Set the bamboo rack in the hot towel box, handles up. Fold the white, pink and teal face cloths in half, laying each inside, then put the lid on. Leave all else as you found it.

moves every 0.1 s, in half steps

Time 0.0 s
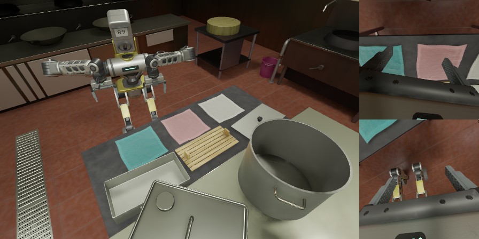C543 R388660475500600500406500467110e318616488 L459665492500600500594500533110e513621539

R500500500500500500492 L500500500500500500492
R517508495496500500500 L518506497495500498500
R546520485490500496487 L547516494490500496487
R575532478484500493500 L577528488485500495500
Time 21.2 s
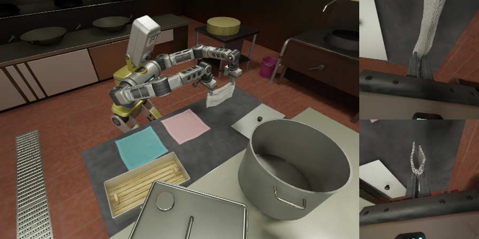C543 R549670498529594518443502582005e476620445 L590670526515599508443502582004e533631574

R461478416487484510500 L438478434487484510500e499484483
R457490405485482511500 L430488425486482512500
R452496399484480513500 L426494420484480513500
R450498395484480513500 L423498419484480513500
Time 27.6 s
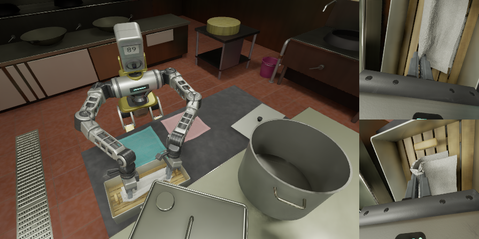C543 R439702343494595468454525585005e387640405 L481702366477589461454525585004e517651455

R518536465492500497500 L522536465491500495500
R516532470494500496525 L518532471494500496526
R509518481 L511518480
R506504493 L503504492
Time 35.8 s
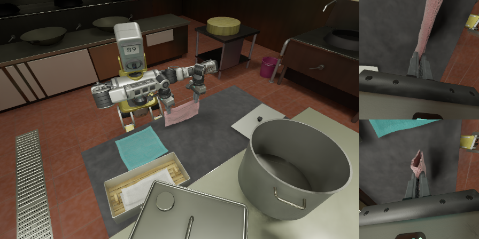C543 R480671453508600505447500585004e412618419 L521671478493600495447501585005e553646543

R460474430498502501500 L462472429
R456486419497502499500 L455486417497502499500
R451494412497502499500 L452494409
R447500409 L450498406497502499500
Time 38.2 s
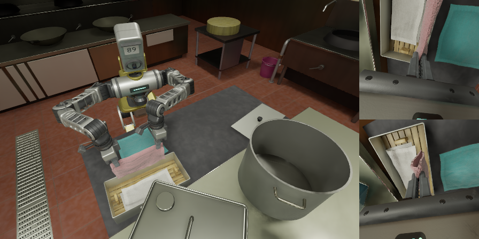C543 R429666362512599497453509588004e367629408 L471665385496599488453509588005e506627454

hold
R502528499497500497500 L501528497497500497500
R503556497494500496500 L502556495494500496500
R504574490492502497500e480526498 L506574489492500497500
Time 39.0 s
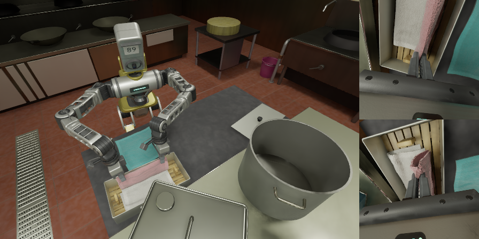C543 R433687354517598488454518587004e367638406 L475687377501598479453519587005e509636453

R528550447490500496500 L528550447491500495500
R526546453491500495500 L525546451491500495500
R522544459491500495500 L522544459491500495500
R519542462492500497500 L520542464492500497500
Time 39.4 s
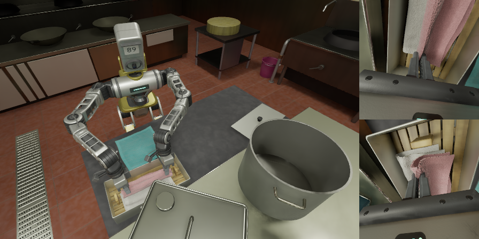C543 R438697345520597483454525585004e375644404 L481697367504597474454525585005e503643450

R520542464492500497500 L520542464492502497500
R519540466492500497500 L520540464492500497500
R516536470494500496526 L515534468494500496525
R509520481 L508518482
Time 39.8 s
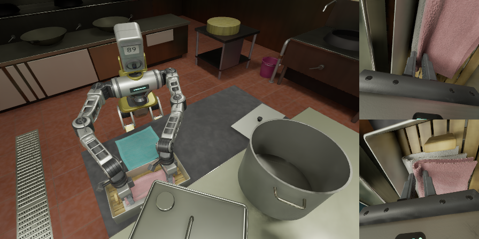C543 R442706338522595479454529584030e382649404 L484705360506595471455529585028e496649448

R504504494 L503504492497500499500
R502496499498500501497
L500500500
hold
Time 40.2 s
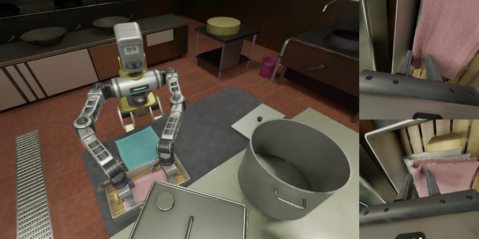C543 R442705338521595479454529584027e383649404 L485705360506595470455530584030e495650448

hold
hold
hold
R500474500499500498503 L500472500
R499448503500500500504 L499448503500500500503
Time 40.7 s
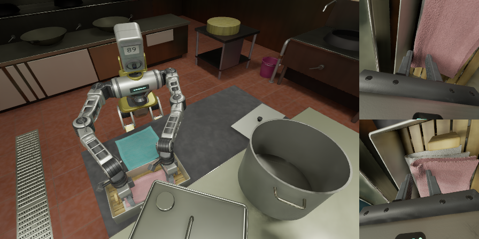C543 R442702338522595478455530584031e383648404 L485701360506595470455530584032e495648448

R494438518503500501500 L492438518
R488450535503500501504 L487450538503500503503
R479468559505500502500 L480468562506498504500
R472486579508498503505 L473486580508498503505
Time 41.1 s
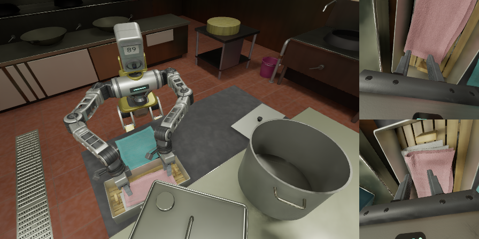C543 R439693347521596481454527585040e375643404 L481692370504596472454527585041e505641451

R468496591509498505500 L470496595508498503500e569474530
R467496594509498505504 L466498601509498505504e561474533
R467496598509498505500e436482518 L465498603509498505500
R467496598509498505504e440488518 L466498601509498505504
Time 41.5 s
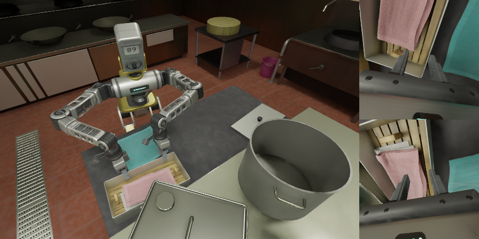C543 R432692367517597486452521585048e360640407 L474691391502597477452521585049e519636458

R467496598510498504500e445494518 L466496601509498505500
R466496596510498504504e447496519 L464496601510498504504
R466498596509498505500e455494521 L464498601510498504500
R467496598509496505504 L464496601509498507504
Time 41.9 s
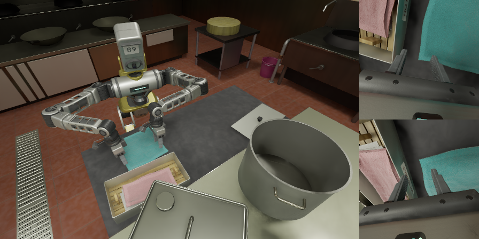C543 R425691388515599492450514585056e349638412 L467690413499598483450515585057e526633463

R467496598510498504500 L466496601509498507500
R468494595510498504504 L465496599509498505503
R470502590509498505500 L465504594510498504500
R473514582509498505500 L470514584510498504500
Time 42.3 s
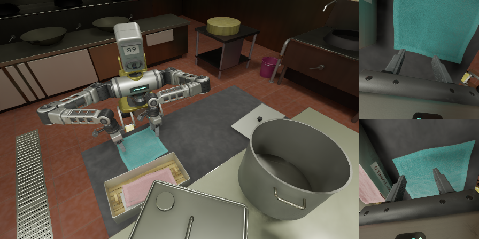C543 R418690408512599498448508585060e341638416 L460690433496599489448508585060e529632466

R481538558510498504500 L479538560509498505500
R488562533510498504500e496518500 L488560533509498505500
R495570515509498505500e504518494 L495568513508498503500
R499562507506498504500 L496562506506500504500
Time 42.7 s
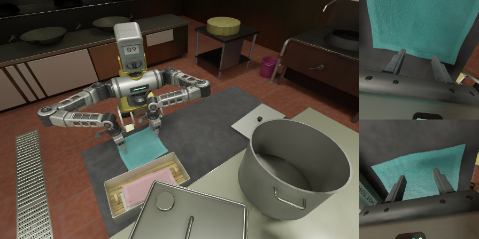C543 R416701414509600504447501585060e339642416 L457701440493600493447502585060e529637465

R499538503 L499540503503500503500
R500514500 L500516500
hold
hold
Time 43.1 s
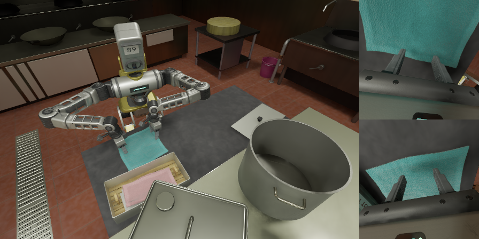C543 R416706415508600505447500585060e340644416 L457706440492600495447500585060e530641464

R498518494 L499516498
R495534493500498500500 L499534498500498500500
R495538493 L499538498
R497532497 L500532500
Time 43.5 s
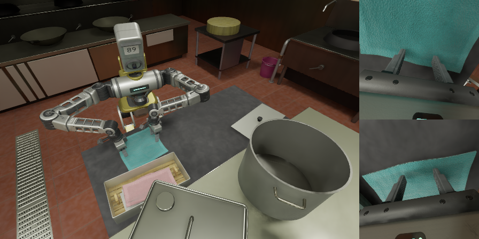C543 R415712413508600505446500584060e340646416 L457712440492600495446500584060e529644464

R497526499 L500528500
R500522500500500500488 L500522500500500500489e494504496
R500514500 L500514500
R500510500500500500490 L500508500500500500490
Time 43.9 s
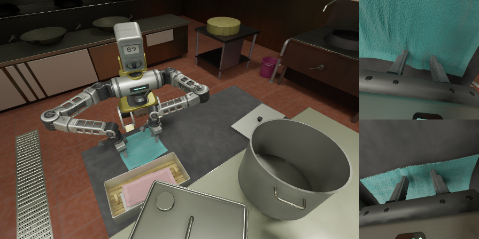C543 R415715413508600505446500584043e340648415 L457716440492600495446500584040e529645463

R498510501500500500490 L500510500500500500490
R500512500500500500490 L500510500502500499490
R500512500500500500490 L500512500502500499490
R499514498503500501490 L502512499500500500490
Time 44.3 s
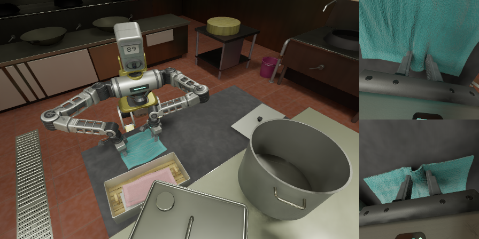C543 R415716414508600504446500584025e340648415 L457716440492600495446500584022e528645463

R499512498502500499490 L502512499500500500490
R499512498500500500490 L502510499502500499490
R498510501500500500490 L502510499502500499490
R498510501501500502492 L502508499500500500494
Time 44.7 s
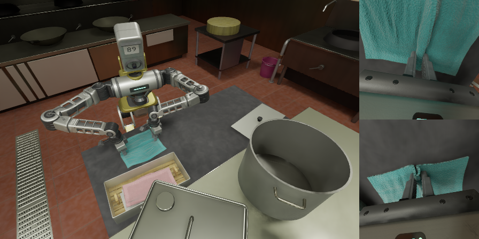C543 R415715413508600505446501584009e340648415 L457716440492600495446500584013e528645463

R499510498501500502494 L502508499500500500494
hold
hold
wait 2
R497482499 L501480502
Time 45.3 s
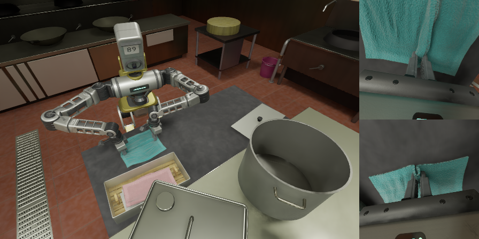C543 R415715413507600505446500584007e340648415 L457715440492600495446500584009e529645463

R497450499 L501450502
R500420500 L500420500
R500402500500500500490e494458507 L500402500
R500396500e499452507 L500394500
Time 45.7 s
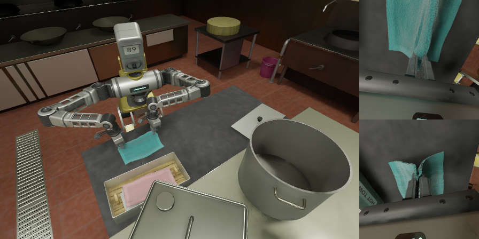C543 R415697413507600505446500584004e339642416 L457697440492600495446500584008e529637465

R500396500 L502396499
R502402495500500500500 L504402494
R503410486 L505410485
R506426472500502500500 L508426471499502498500
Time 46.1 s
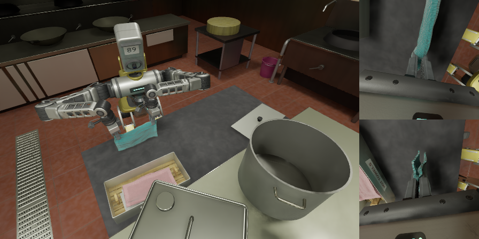C543 R415677411508600505446500584004e340634417 L457677438492600495446500584008e529627468

R510440457497502499500 L512440456
R517456441497504499500 L518456439497502499500
R520470427495504498500 L521470424497504497500
R521484415495504498500e533488484 L525484409497504497500e478496483
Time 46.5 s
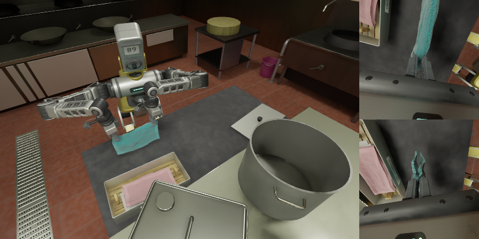C543 R419668398509600503448502585004e345631415 L461668424494600493448502586008e526624466

R523492408495504498500e539490484 L529492402495504498500
R525494403495504498500e544494482 L530496399495504498500
R525496403495504498500e547496483 L529496397494504496500
R525496403492506497500 L528494395494504496500
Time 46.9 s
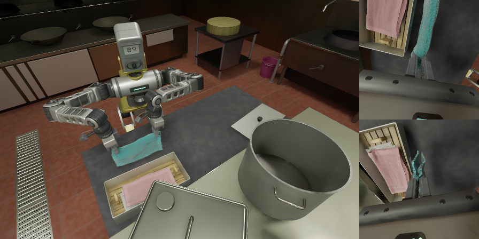C543 R424667378511599500450505587004e355629411 L467666402495599490451506587008e519625461

R524496406492506497500 L528496400494504496500
R519496421 L524498417495504498500
R515498442495502498500 L519498436
R509500468 L512498465
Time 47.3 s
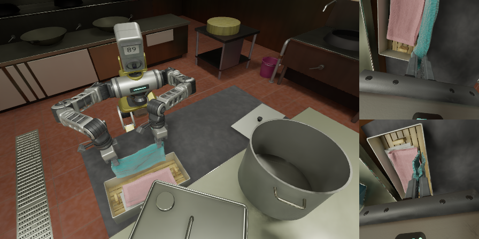C543 R428666364512599497452508588004e366629408 L472666387495599489453508588008e508626455

R502500488497502499500 L504500488
hold
hold
R501524497497500497500 L501526497495500498500
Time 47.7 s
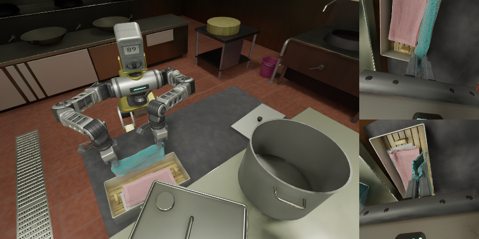C543 R428666362513599496453509588004e367629408 L472666385496599488453509588008e507627455

R504550494492500497500 L504550494491500495500
R507564484492500497500 L509564485491500495500
R512562476491502495500 L513562475491500495500
R519558462491502495500 L518558465491500495500
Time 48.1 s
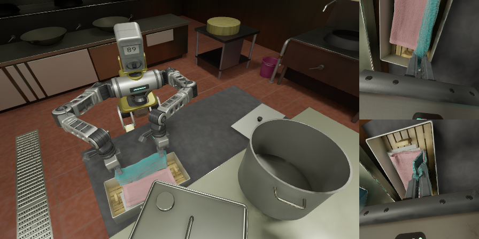C543 R430679358515598491454515587004e365634407 L474679382500598481453516587008e510632454

R524552453490500496500 L523550456491500495500
R526548453490500496500 L526548453492500497500
R524546453491500495500 L526546453494500496500
R522544459492500497500 L524544458494500496500
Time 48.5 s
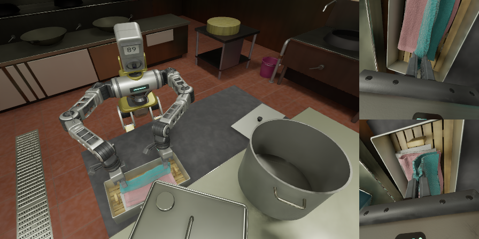C543 R435690348518597485454522586004e371640405 L479689372503597476454522586008e506638452

R519542462492500497500 L520542464494500496500
R519540466492500497500 L519540466492500497500
R517540467492500497500 L517540467492500497500
R516538470492500497500 L516540470494500496500
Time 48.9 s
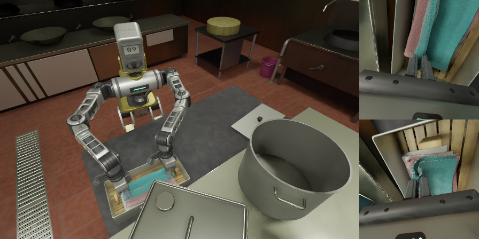C543 R439698342520596481454526585004e378645404 L483697365504596472454527585008e502644449

R513534473494502496525 L513534475494500496522
R508518484 L509518485
R504502494497500499500
hold
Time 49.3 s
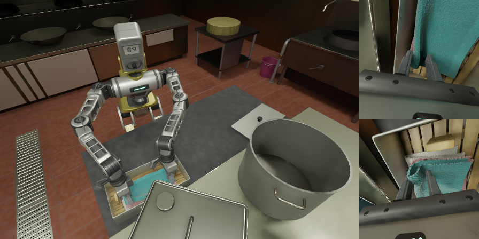C543 R441702338522595479455529584029e381648404 L485702362506595470455530584030e499647448

hold
hold
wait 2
R501474502 L500472500
R497450503 L506448504500498500500
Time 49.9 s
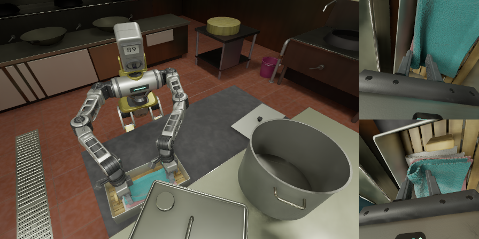C543 R441701338521595478455529584029e381647404 L485701362506595470455530584030e499646449

R491450515 L530452525497492503500
R480470525503502503503 L556474546495484504503
R474484532504502505503 L575488562496476506500
R472490537505502502500 L580494569496474506500
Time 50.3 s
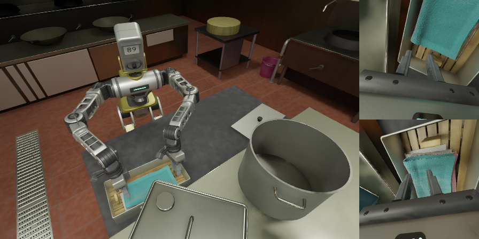C543 R437692343520596479455528585032e375642404 L495692370507594468445531578033e516640456

R470494538505502502500 L583498570494474507500
R472494537504502505500e460484508 L584500572494474507504
R473494539504502505500 L584498572494474507500
R471492540505502502500 L583498570495474509500
